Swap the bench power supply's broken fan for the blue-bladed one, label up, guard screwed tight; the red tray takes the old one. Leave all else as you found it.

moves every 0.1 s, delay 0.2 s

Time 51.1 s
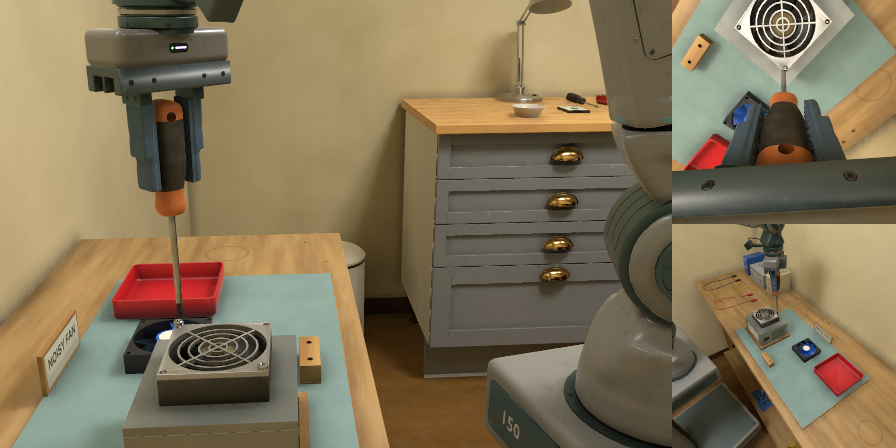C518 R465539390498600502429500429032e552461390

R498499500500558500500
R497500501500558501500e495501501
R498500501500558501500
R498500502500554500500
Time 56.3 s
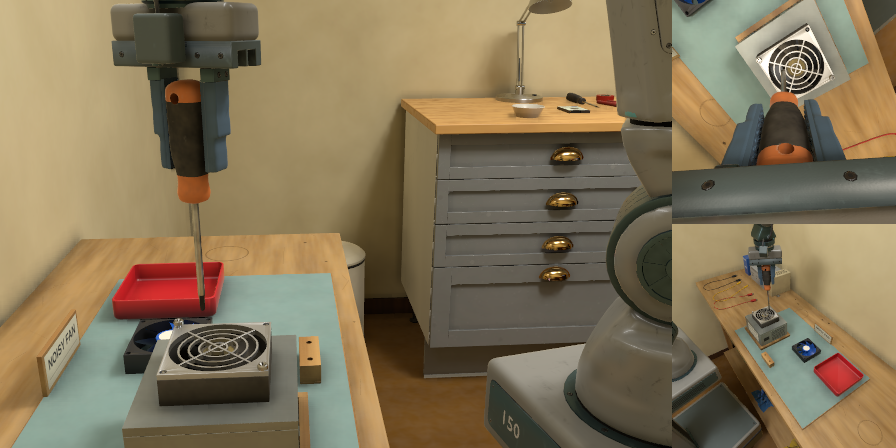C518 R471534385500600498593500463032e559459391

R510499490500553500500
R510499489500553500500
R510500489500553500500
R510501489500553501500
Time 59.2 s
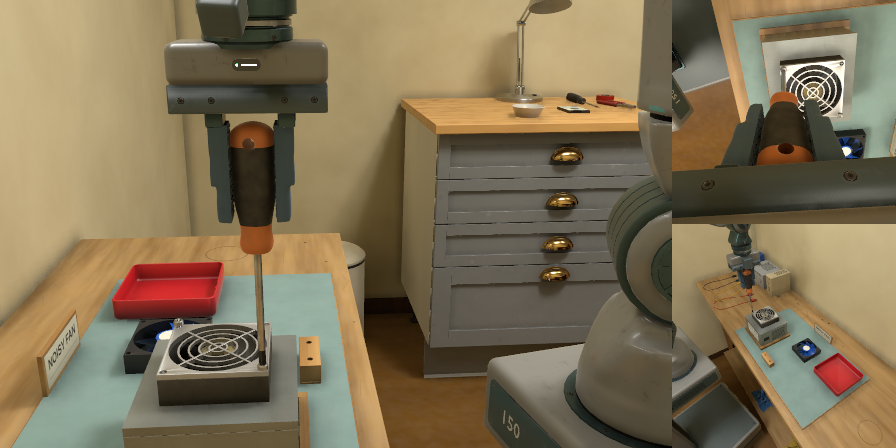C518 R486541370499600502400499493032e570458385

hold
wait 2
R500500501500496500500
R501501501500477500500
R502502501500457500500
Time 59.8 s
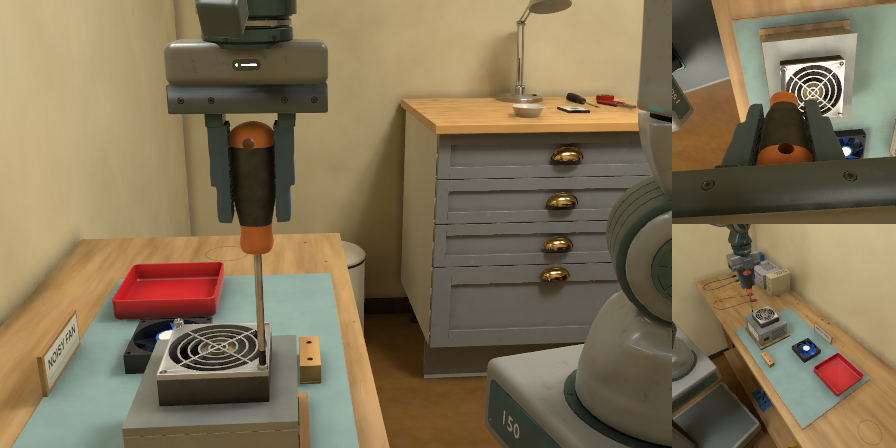C518 R486541370499600502400499493032e570458385

R502501501501448500500
R502501501501446500500
R501501502500446499500
R501501502500446499500
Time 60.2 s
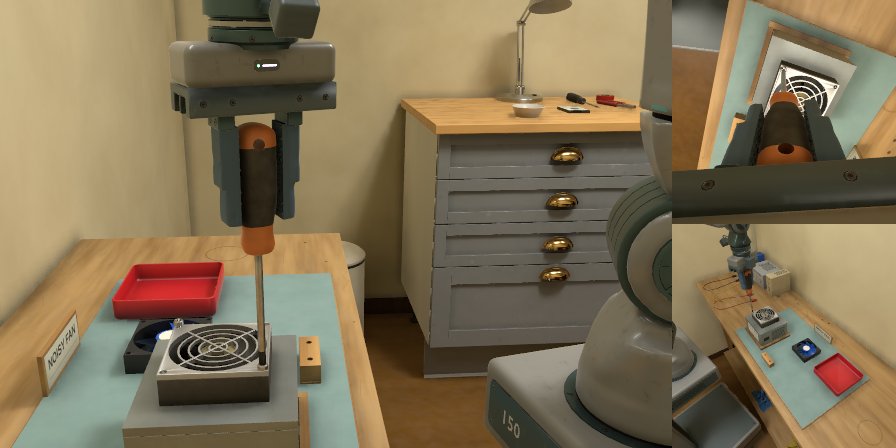C518 R486541370498600501418499443032e571457384

R501501502501445499500
R501501502501445500500
R500501503500446500500
R500501503500446499500
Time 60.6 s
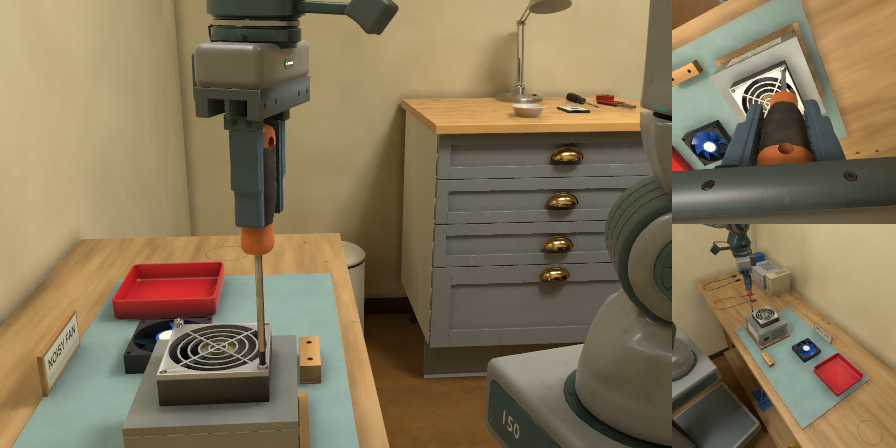C518 R487541371498600500485500401032e572457384

R499501502501446499500
R499501502501446500500
R499501502501446500500
R498501502501446500500
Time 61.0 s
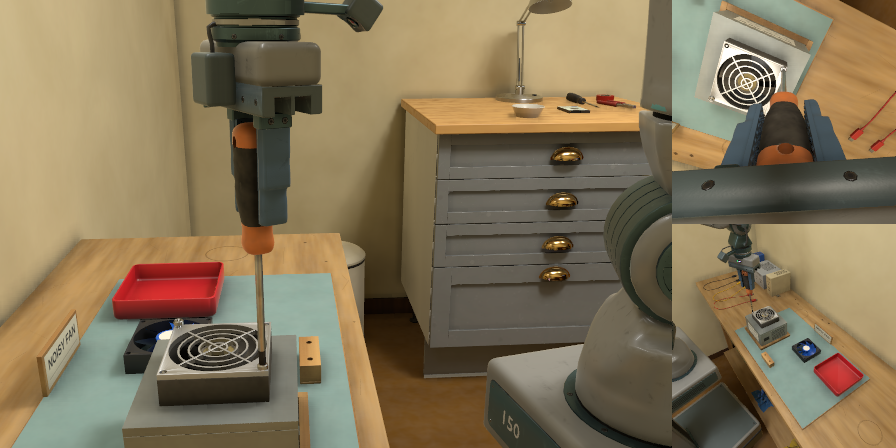C518 R487541372499600498562499422032e571457385

R498501501501445499500
R498501501501445500500
R498501500501446500500
R498501500501446500500
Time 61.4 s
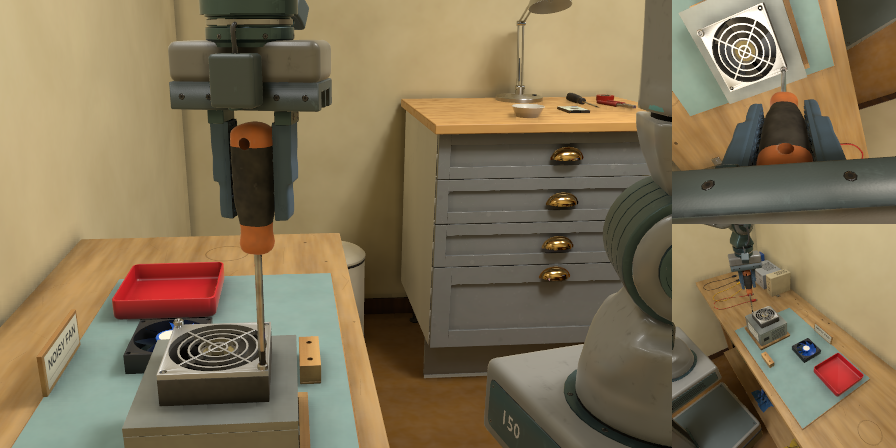C518 R486541372500600498600499492032e570458385

R498501500500446499500
R499501500500449500500
R500501500500468500500
R500501500501489500500
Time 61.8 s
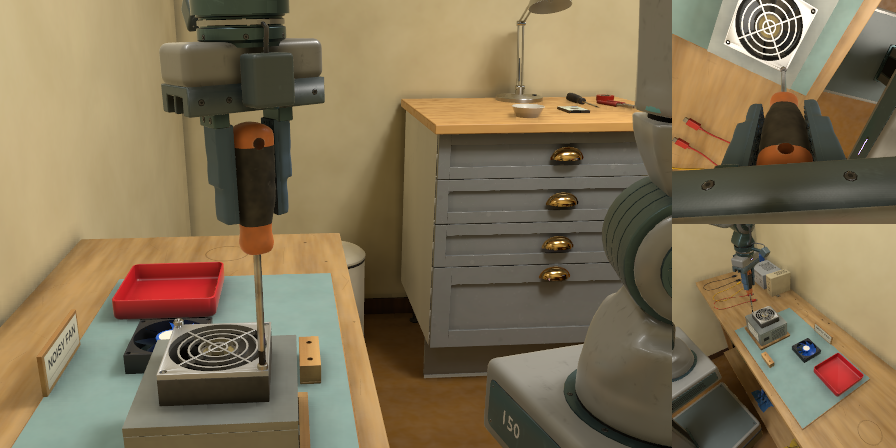C518 R485541372502600499581499559032e568458385

hold
hold
R500498501
R501495502500504500500
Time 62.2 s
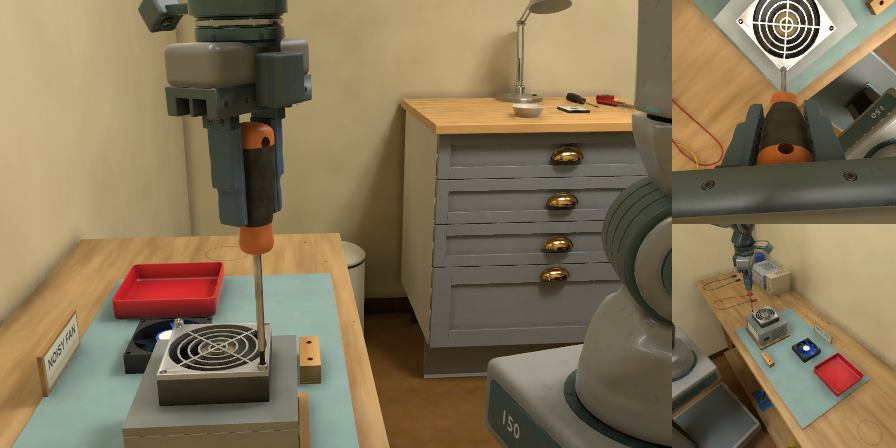C518 R485541372502600500552499585032e568458385

R502495502500524500500
R502497501500546501500
R501499501501556500500
R502500501500557500500
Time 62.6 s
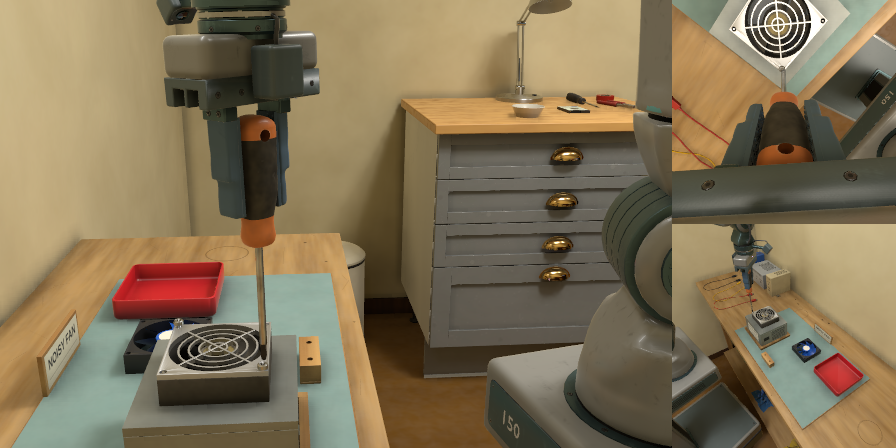C518 R485540372502600499572499570032e569458385

R502500500500557500500
R502499499500558500500
R501499499500558500500
R501500499500557500500
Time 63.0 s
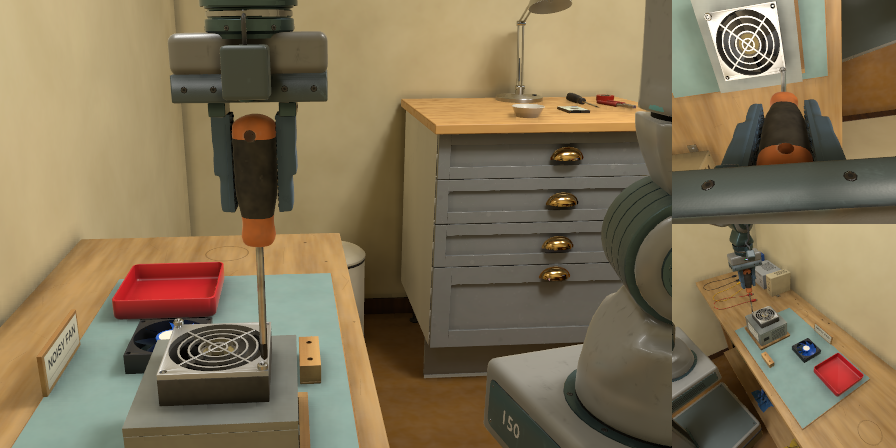C518 R486540372500600499600499491032e570458385

R502500499500557500500
R502500498500558500500
R501499498500558500500
R500499498501558500500
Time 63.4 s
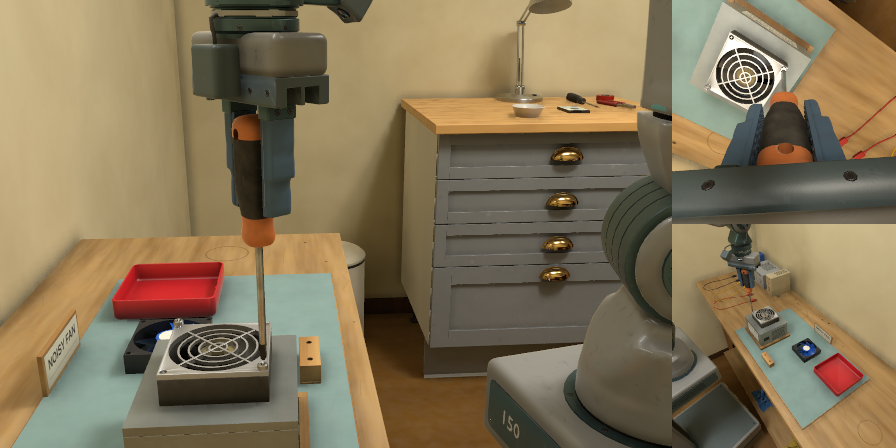C518 R487540372499600499558500418032e572457385

R500500498501558500500
R499500498500558501500
R499500498500558501500
R499499499500558501500
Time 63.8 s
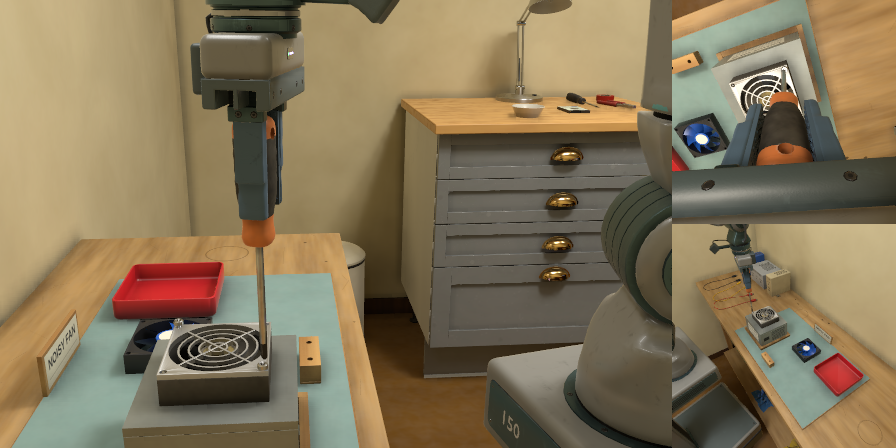C518 R487539371499600501485500401032e572457385

R498500499500557500500
R498500499500557500500
R497500500500558501500
R498499500500558501500
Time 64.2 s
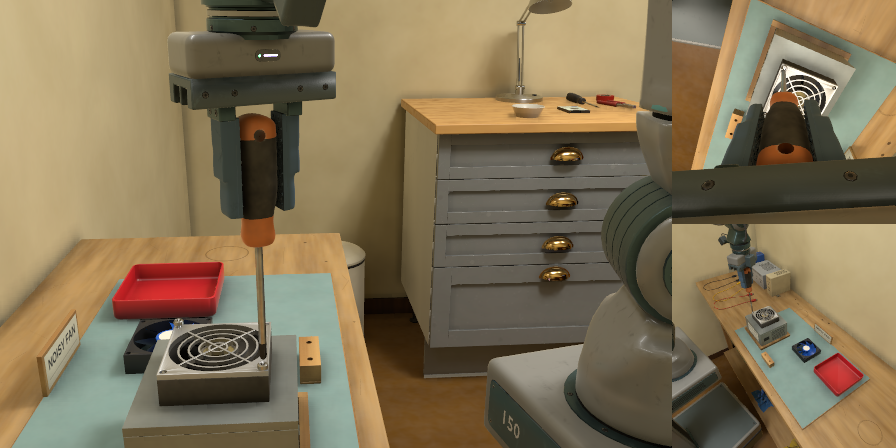C518 R486540370499600502410500457032e571457385

R498499500500558501500
R498500501500554500500
R499504501500534500500
R500507500
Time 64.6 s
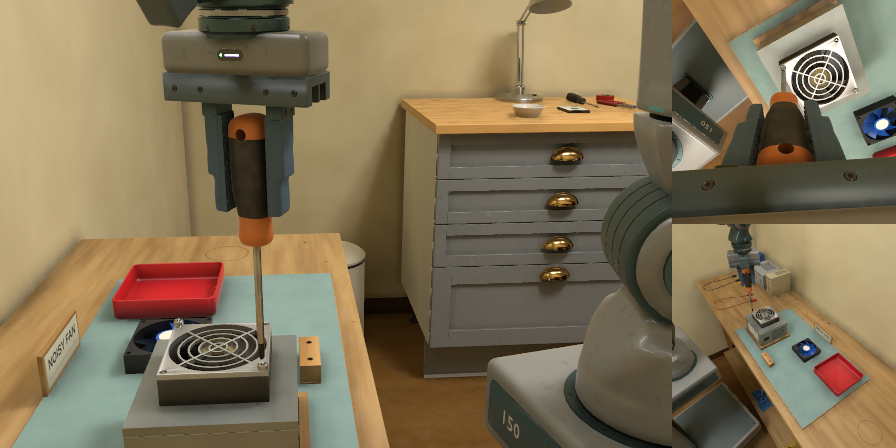C518 R485539370500600502405499531032e570458385

R500505500
hold
R500501501500500500500
hold
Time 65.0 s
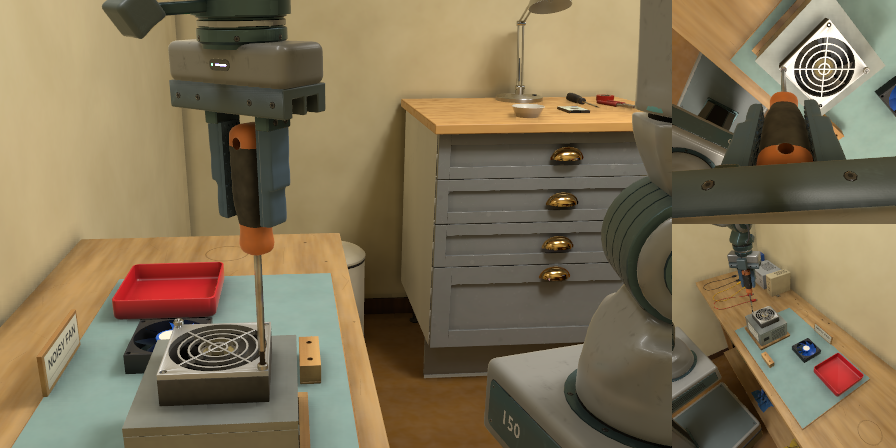C518 R485541370501600502418499558032e568458385

R500501500500496500500
R501502500500476500500
R502502500500454500500
R502502500500444500500
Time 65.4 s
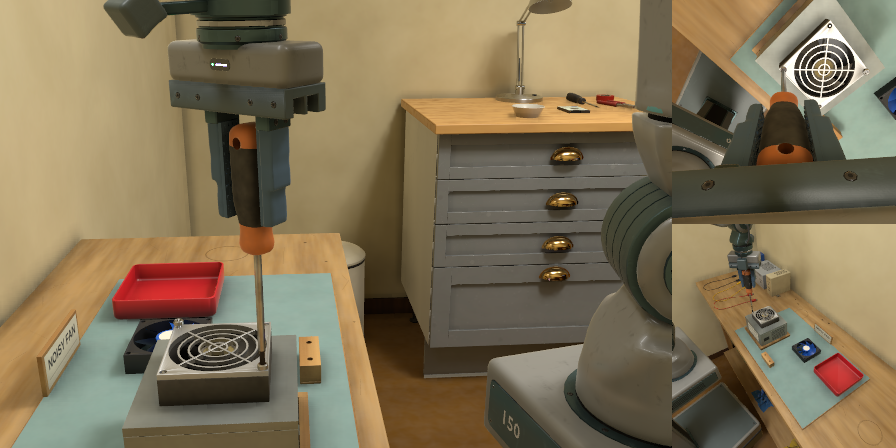C518 R485541370501600502415499553032e568458385

R502502501501441499500
R502502501501441499500
R502502502500441500500
R502502502500441499500
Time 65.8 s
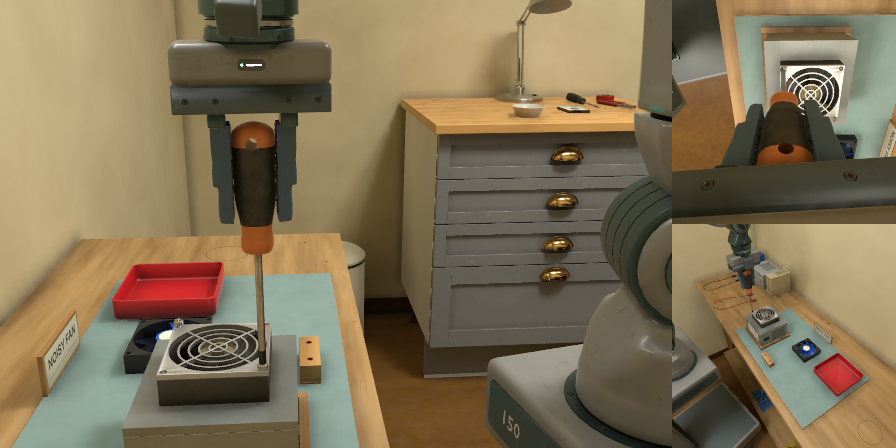C518 R486541370499600502401499484032e570458385

R502502502501441499500
R502502502501441499500
R502502503501441499500
R501502503501441499500
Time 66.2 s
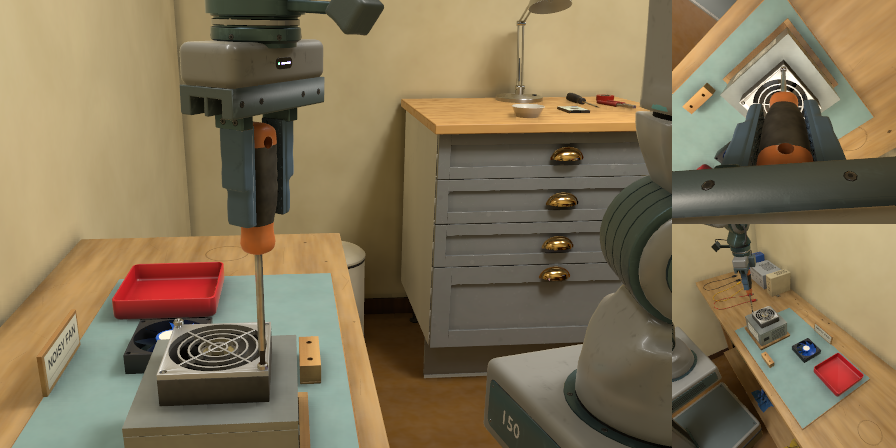C518 R487541371498600500448499414032e572457385

R500502503501441499500
R500502503501441499500
R499502503501442499500
R499502502501442499500
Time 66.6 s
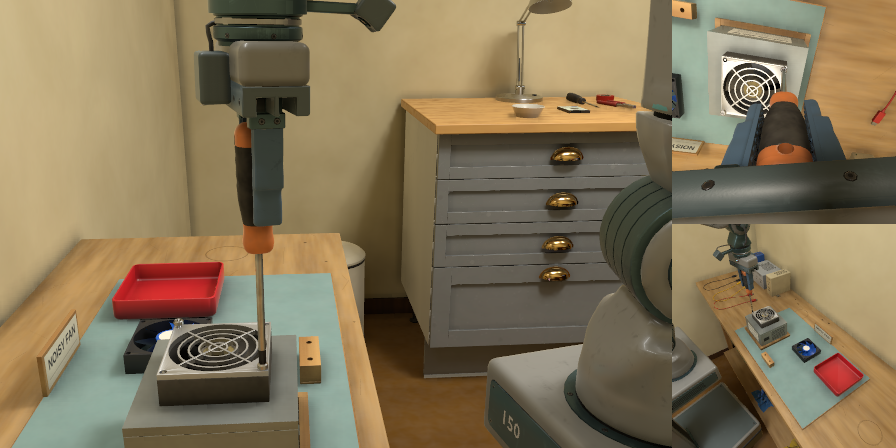C518 R487541372498600499542500409032e572457385

R499502502501441500500
R499502502501441500500
R498502501501441500500
R498502501501441499500
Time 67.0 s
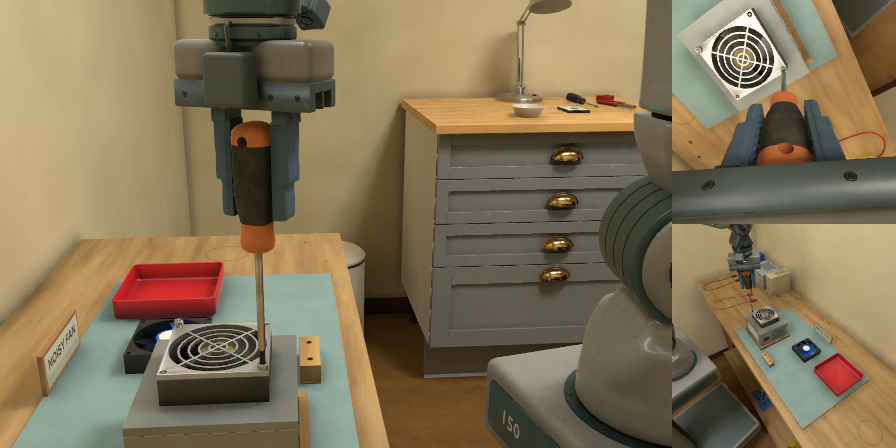C518 R486541372499600498596500473032e571457385

R498502500501441499500
R499502500501441500500
R499501500501445500500
R500498500501465500500
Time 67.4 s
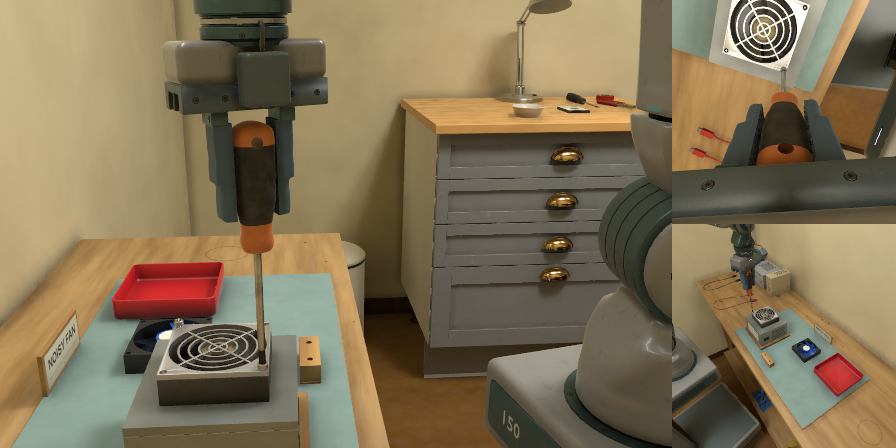C518 R485541372501600499582500557032e569458385

R500495501501491500500
R501494502501521500500
R501497501500545500500
R501500501500556500500
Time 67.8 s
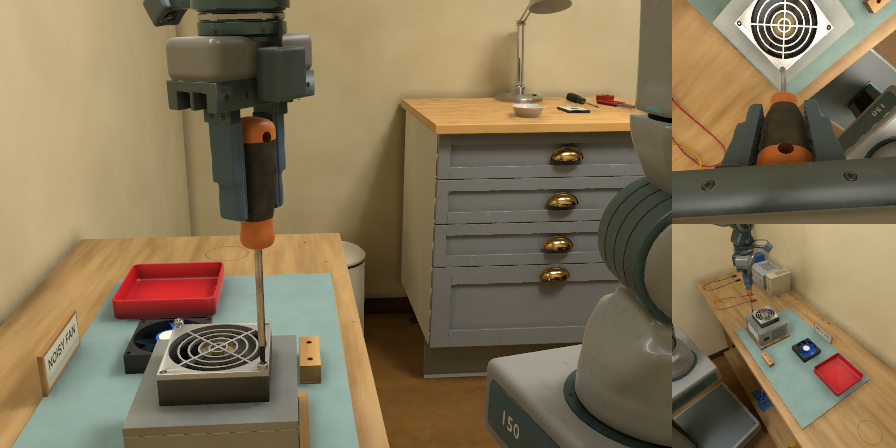C518 R485540372501600500558499581032e569458385

R502500501500558500500
R502500500500557500500
R502500500500557500500
R502500499500558500500
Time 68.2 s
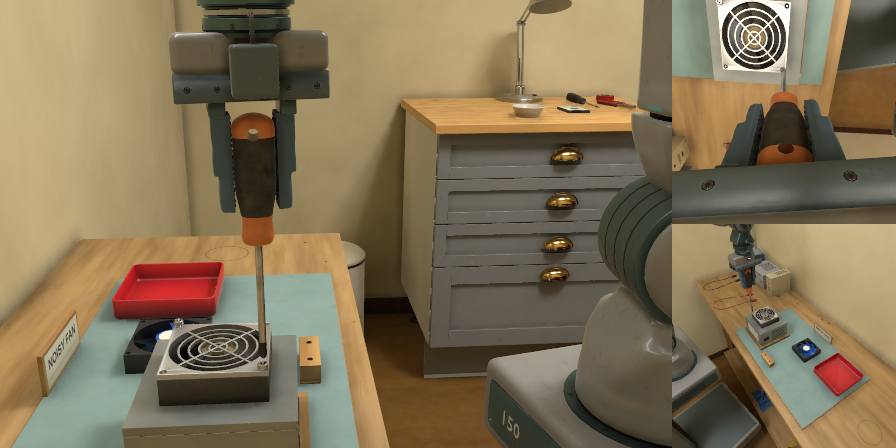C518 R486539373501600499597499523032e570458385

R502499499500558501500
R502499499500558501500
R501500498500558500500
R501500498500557500500
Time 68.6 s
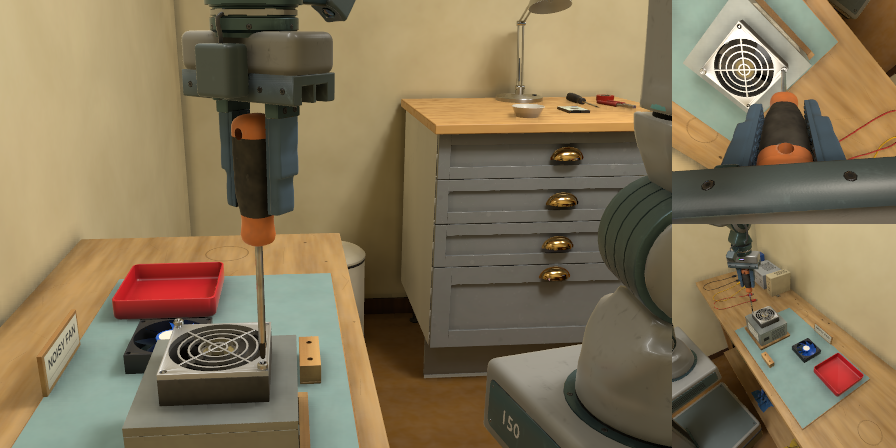C518 R487539372499600499581500441032e572457385

R500500498500557500500
R500500498500558500500
R499500498500558500500
R499500498500558500500
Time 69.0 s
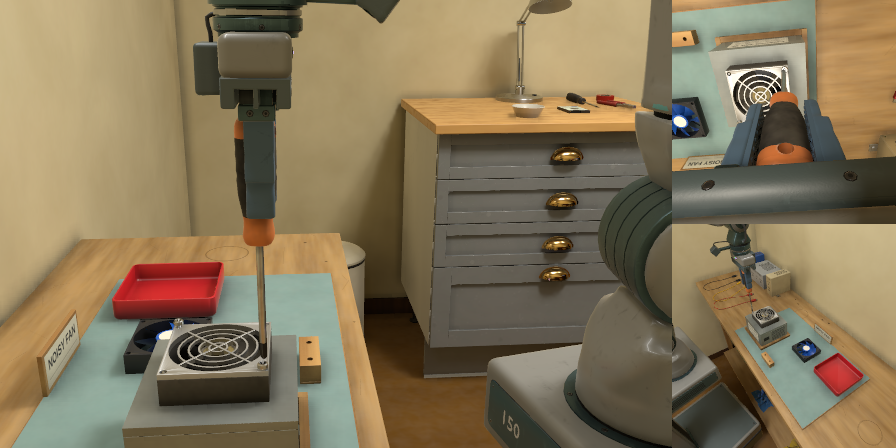C518 R487539371498600500496500400032e572457385

R499499499500558501500
R498499499500558501500
R498500499500558500500
R498500499500558500500
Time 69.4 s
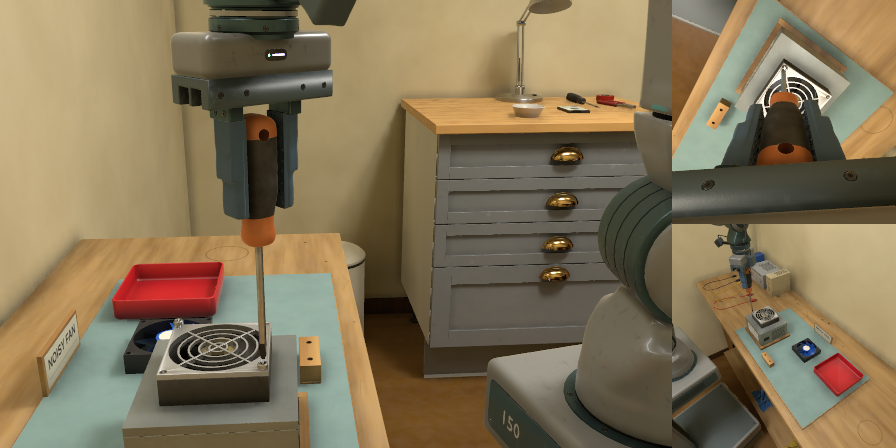C518 R486539371498600502421500439032e572457385

R498500500500558501500
R498499501500557501500
R498500501500553500500
R499504501500534500500
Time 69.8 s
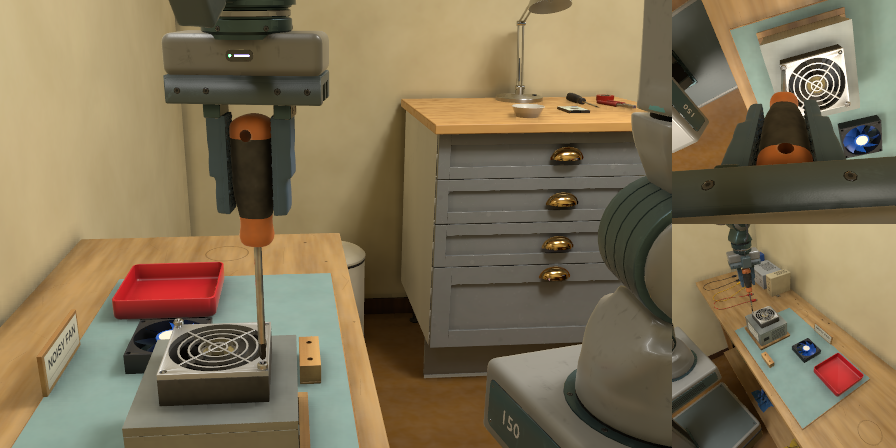C518 R486539370500600502402499521032e570458385

R500507500
R500505500500502500500
hold
R500502500501500500500
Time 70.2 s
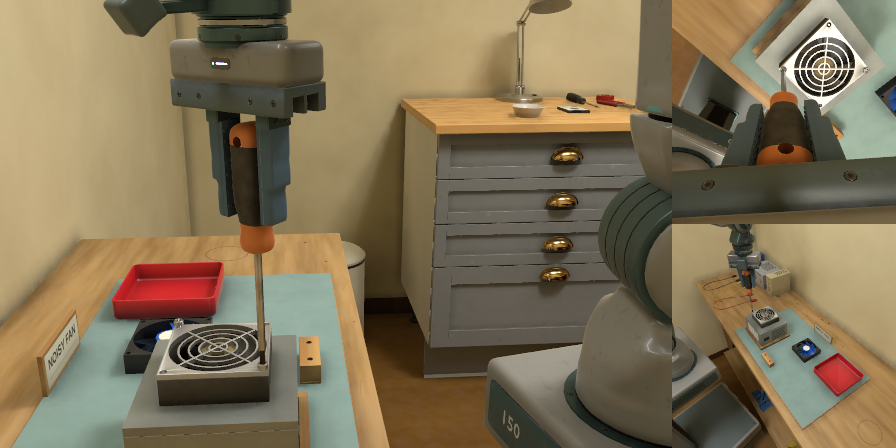C518 R485541370500600502418499558032e569458385

R500502500
hold
R500502501500496500500
R501502501500475500500
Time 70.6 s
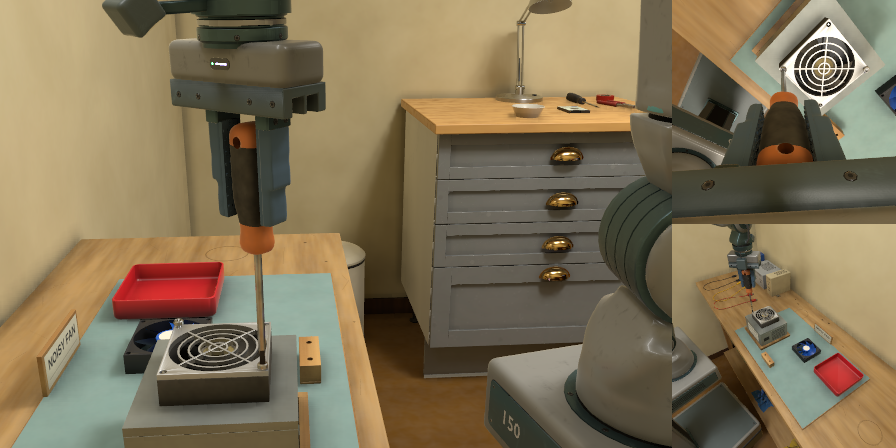C518 R485541370500600502419499558032e568458385

R501502500500454500500
R502502500501444500500
R502502500501441500500
R502502501500441499500
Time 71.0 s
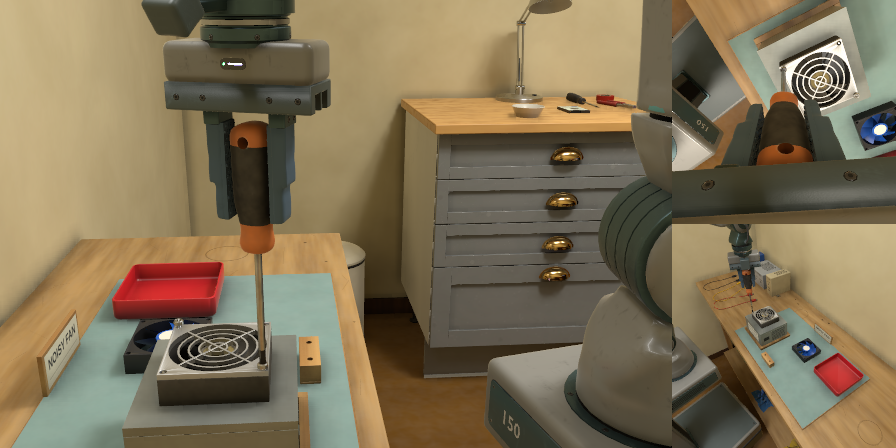C518 R486541370500600502401499517032e569458385

R502502502500441499500
R502502502501441499500
R502502502501441500500
R501502503501441499500
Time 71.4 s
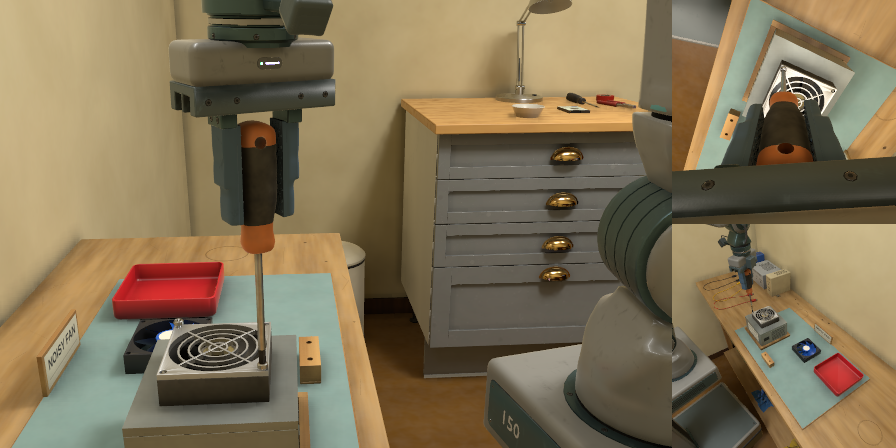C518 R486541370498600501424499435032e571457385

R501502503501441499500
R501502503501441499500
R501502503501442499500
R500502503501442499500
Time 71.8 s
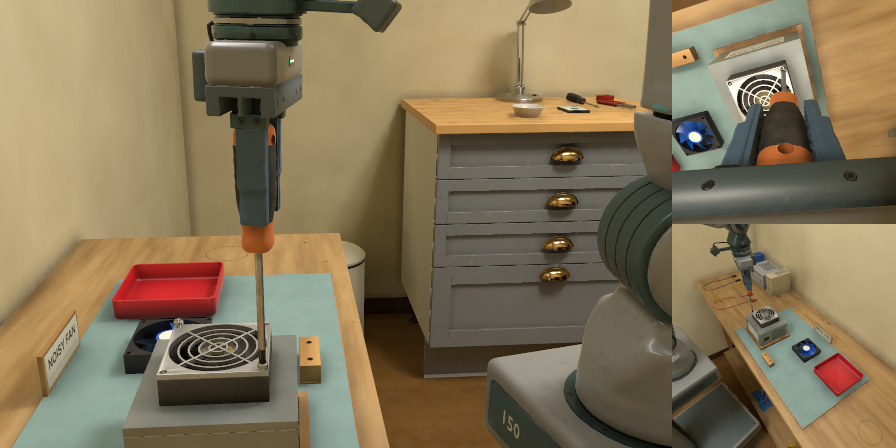C518 R487541371498600499500499400032e572457385

R499502503501441499500
R499502502501441499500
R499502502501441499500
R499502502501441500500
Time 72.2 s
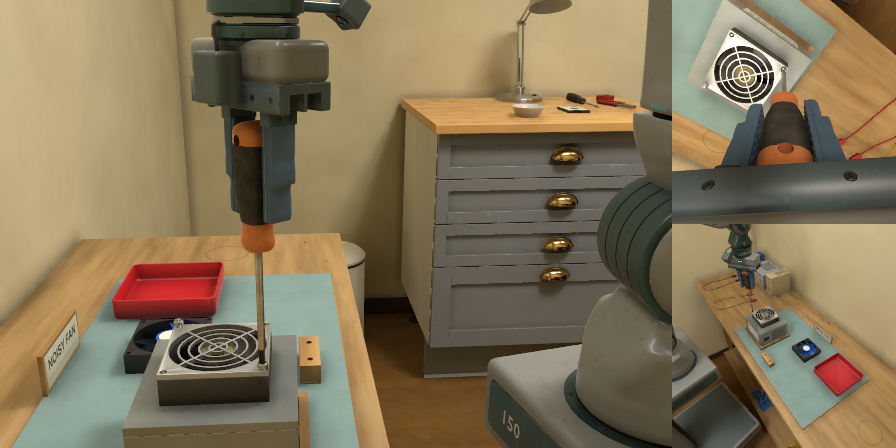C518 R487541372499600498576500435032e572457385

R499502501501441500500
R498502501501441499500
R498502500501441499500
R499502500501441499500
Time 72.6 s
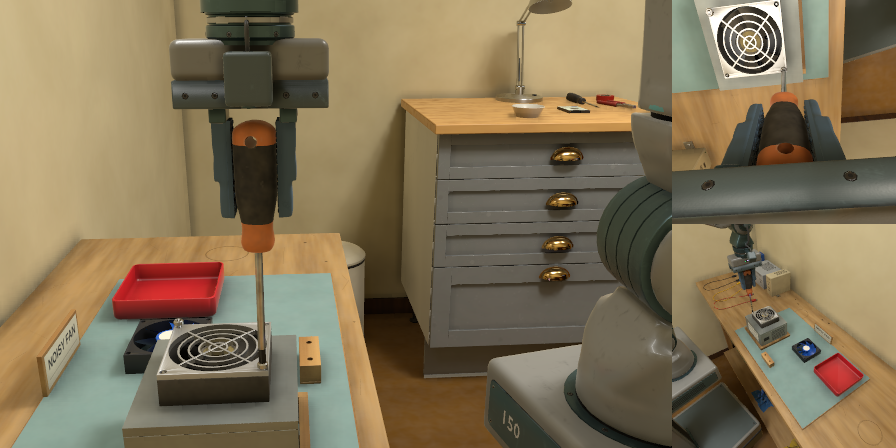C518 R486541372500600498599500517032e570458385

R499501500501445500500
R500498500501465499500
R500495501501491499500
R501494502500522500500
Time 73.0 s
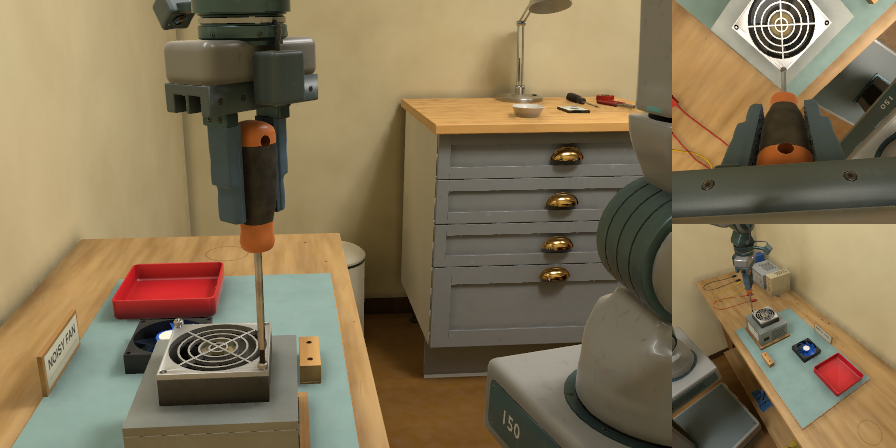C518 R485541372501600500562500579032e569458385

R501497501500545501500
R502499501500555500500
R502500501500557500500
R502500501500558500500
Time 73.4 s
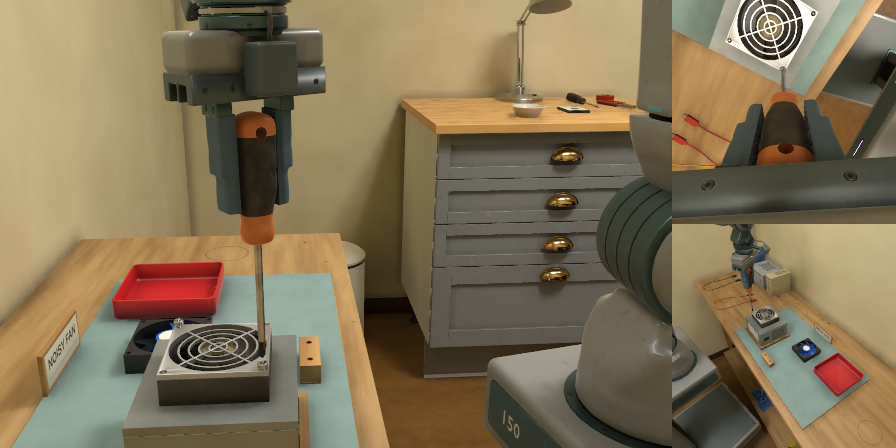C518 R485539372501600499585499553032e569458385

R502500500500558500500
R502500499500558500500
R502500499500558500500
R501499499500558500500
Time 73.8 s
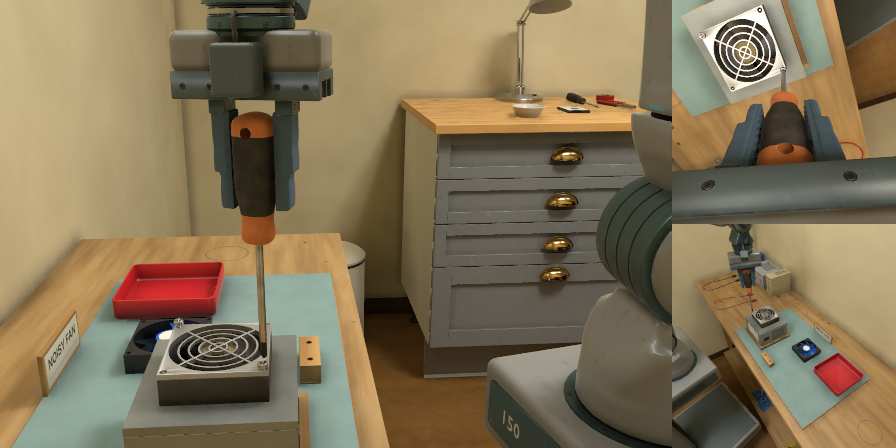C518 R486539372500600499595500470032e571457385

R501499499501557500500
R501500498501557500500
R501500498500558501500
R500500498500558501500
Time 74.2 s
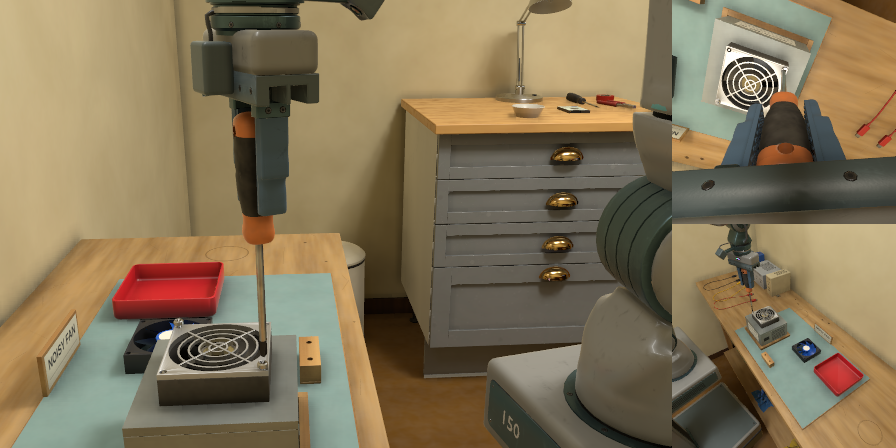C518 R487539372499600499548500412032e572457385

R499500498500558500500
R498500498500558500500
R498500499500558501500
R499499499500558501500
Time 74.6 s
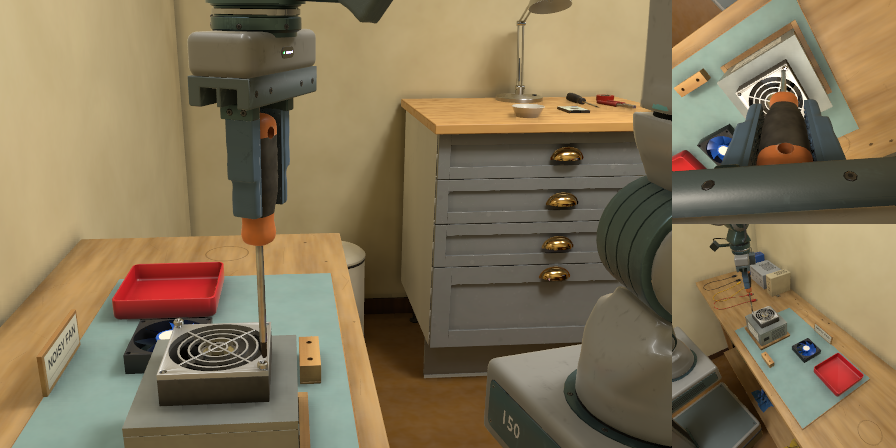C518 R487539371499600501454500411032e572457385

R499499499500557501500
R498500499500557500500
R498500500500558500500
R497500500500558501500
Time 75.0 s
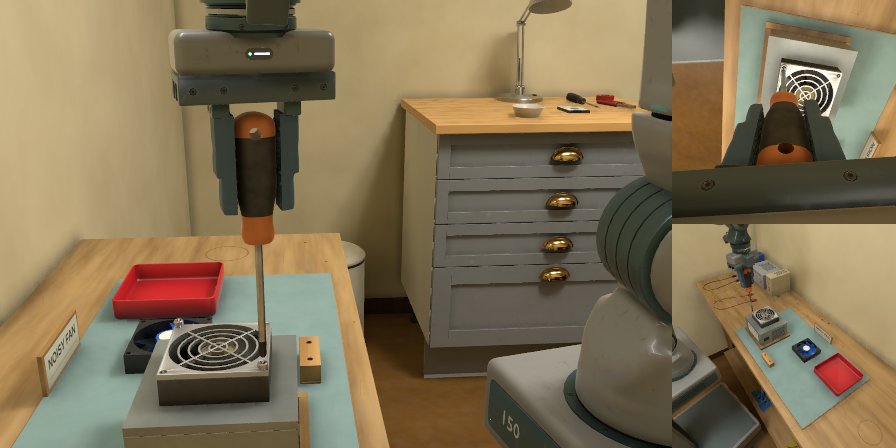C518 R486539370499600502403499477032e571457385

R498500501500554501500
R499503501500534500500
R500507500500512500500
R500505500
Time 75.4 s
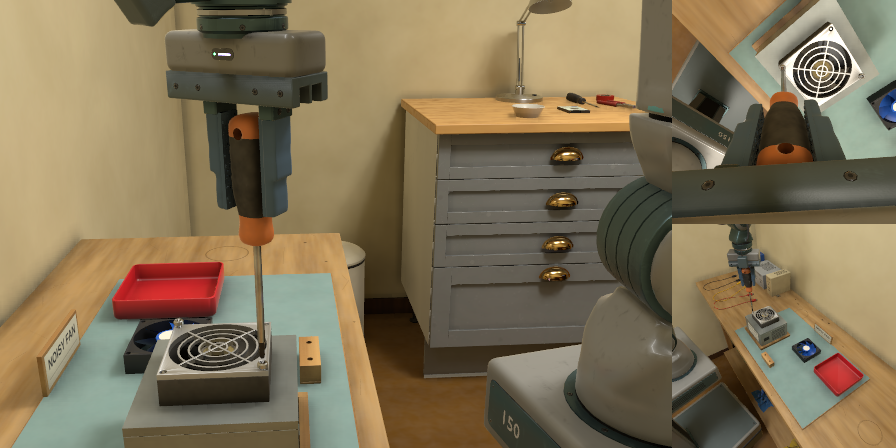C518 R485539371500600502416499555032e569458385

R500502501
hold
hold
R501502500501476500500
R502502499501452500500
